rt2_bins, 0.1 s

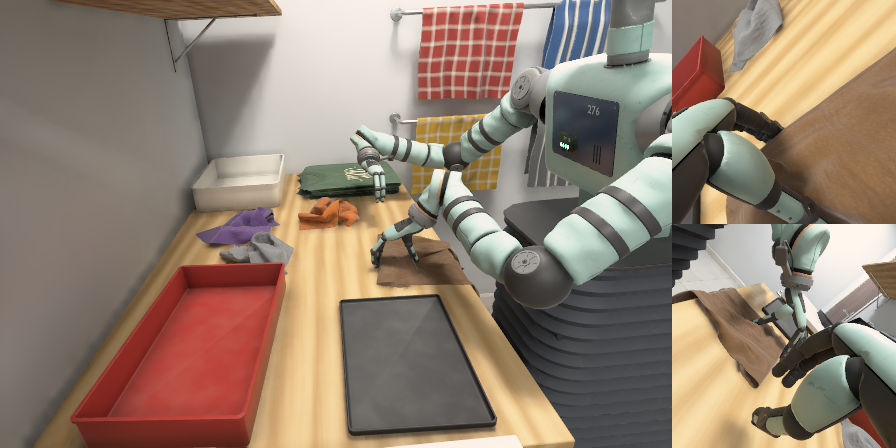R 456 -284 855, -1 37 -93, -2 93 37, 30, tips 13 18 104, 18 61 105, 4 60 105. L 456 -52 794, 0 -5 -100, -100 2 0, 79, tips 13 9 103, 17 -82 106, 3 -83 105. Base. Camera 619 715 1258, -4 -90 -43, -100 6 -5

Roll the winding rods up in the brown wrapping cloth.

0 128 128 128 128 128 128 160 128 128 128 128 128 128 128 128 128 129 128 128 128 128 128 32 128 136 128 128 120 128 128 130 128 128 128 128
